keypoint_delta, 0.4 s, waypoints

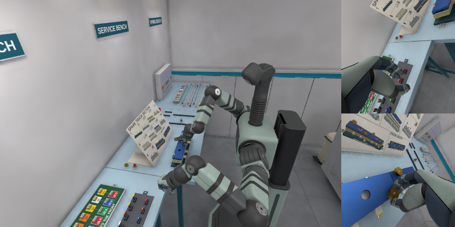R 47 760 963, 0 100 1, -17 -1 99, 14, tips 4 25 103, 20 53 105, 4 50 104, -8 36 47. L -52 690 552, 0 100 0, 76 0 -65, 24, tips 13 -21 104, 19 -57 105, 5 -57 105, -8 -34 55. Base. Camera 842, -3 48 88, 100 6 0

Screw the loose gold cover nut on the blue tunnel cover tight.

R495500499501499493500500502t500498500i500501500m500501500r500500500 L499501500503499496496500502t500500500i500500500m500500499r500500500 B500500500
